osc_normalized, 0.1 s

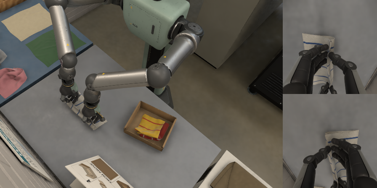R 611 -122 55, 16 -3 -99, -97 15 -17, 0, tips 0 -6 145, 23 13 147, 0 11 149, -23 12 147. L 623 50 54, 17 -4 -98, 97 -15 17, 0, tips 0 5 145, 23 -12 146, 0 -11 149, -23 -13 147. Base. Camera 903 499 1202, -44 -26 -86, -62 78 8

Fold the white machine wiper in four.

[0.000, 0.001, -0.012, 0.007, 0.018, 0.000, 1.00, 0.000, 0.000, 0.000, 0.000, 0.000, 0.000, 0.000, 0.000, 0.000, 0.000, 0.000, 0.000, 0.000, 0.000, -0.010, 0.007, 0.019, 0.000, 1.00, 0.000, 0.000, 0.000, 0.000, 0.000, 0.000, 0.000, 0.000, 0.000, 0.000, 0.000, 0.000, 0.000, 0.000, 0.000]
